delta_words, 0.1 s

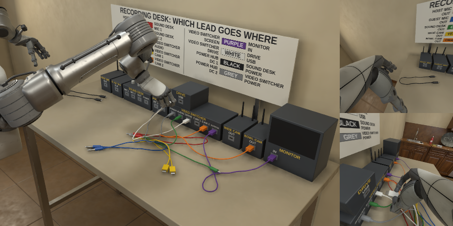R -7 618 1284, 31 91 28, 68 -1 -73, 3, tips 18 37 122, 21 64 123, 7 49 68, -11 46 60. L -615 516 1579, 42 91 -2, -6 0 -100, 104, tips 9 10 133, 25 -112 135, 6 -113 135, -11 -113 131. Base. Camera 1609, 0 45 89, 100 0 0

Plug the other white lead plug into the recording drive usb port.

R right 13 down 11 away 26 tipaway 0 close 3t504519492i501482490m500500500r500499500 L right 0 tipaway 0 B500500500
